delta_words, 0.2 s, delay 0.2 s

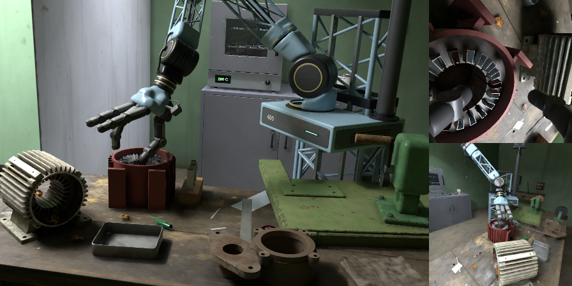R -202 363 1145, -41 85 -35, -64 -53 -55, 73, tips 0 -50 176, 30 125 157, 0 47 178, -30 125 157. Camera 505, 1 28 96, 100 -5 0

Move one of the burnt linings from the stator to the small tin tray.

R left 1 down 2 tipaway 0 close 34t500519500i500500500m500481500r500500500
